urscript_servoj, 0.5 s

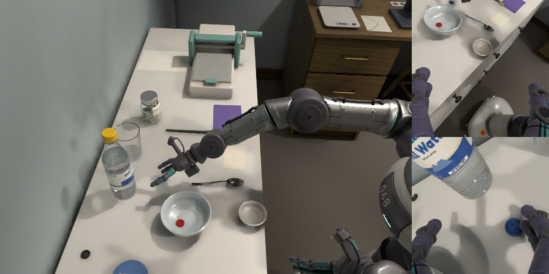R joints 99 6 21 44 12 -3 81, 597 -141 47, 80 19 -56, -7 -91 -41, 71, tips 0 -41 96, 8 41 97, -8 41 97. L joints 142 74 62 138 114 44 -78, 274 110 211, 38 -67 -63, -80 -58 13, 83, tips 0 50 96, 8 -49 97, -8 -49 97. Torso joints 244. Camera 444 376 726, 4 -70 -71, -100 -7 1
servoj([1.7286, 0.1094, 0.3593, 0.7651, 0.2077, -0.0583, 1.4160]) # right
rq_move(37) # right
set_thumb([0.000, -0.041, 0.096]) # right
set_index([0.008, 0.041, 0.097]) # right
set_middle([-0.008, 0.041, 0.097]) # right
servoj([2.4781, 1.2872, 1.0804, 2.4093, 1.9850, 0.7730, -1.3619]) # left
rq_move(0) # left
set_thumb([0.000, 0.050, 0.096]) # left
set_index([0.008, -0.049, 0.097]) # left
set_middle([-0.008, -0.049, 0.097]) # left
set_torso([0.244])

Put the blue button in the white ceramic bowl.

servoj([1.6431, 0.0346, 0.3046, 0.6187, 0.2370, -0.1005, 1.4586]) # right
rq_move(36) # right
set_thumb([0.000, -0.042, 0.096]) # right
set_index([0.008, 0.040, 0.096]) # right
set_middle([-0.008, 0.040, 0.096]) # right
